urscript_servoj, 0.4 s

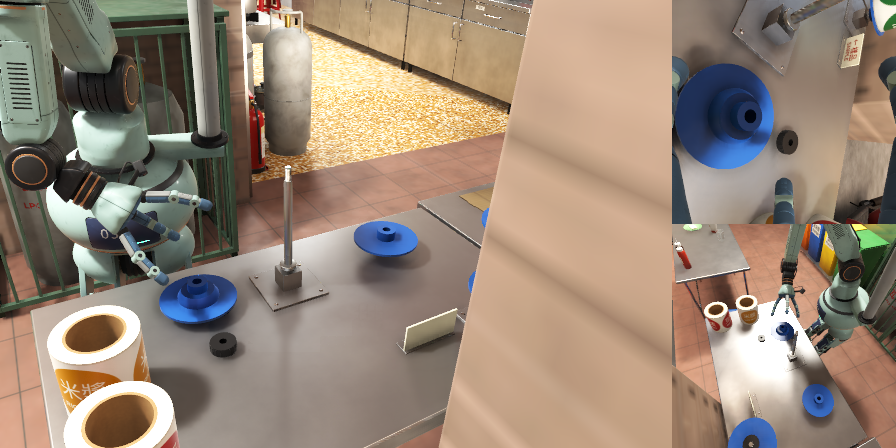R joints 15 24 140 80 57 -112, 318 118 143, 15 80 -58, 89 14 43, 142, tips 0 -82 147, 71 41 147, -71 41 147. Torso joints 279. Camera 1162 130 659, -82 27 -51, 29 96 4
servoj([0.2638, 0.4168, 2.4480, 1.4032, 1.0021, -1.9562])
rq_move(0)
set_thumb([0.000, -0.082, 0.147])
set_index([0.071, 0.041, 0.147])
set_middle([-0.071, 0.041, 0.147])
set_torso([0.279])

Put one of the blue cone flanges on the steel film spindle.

servoj([0.3081, 0.4288, 2.4594, 1.4884, 0.9824, -1.9701])
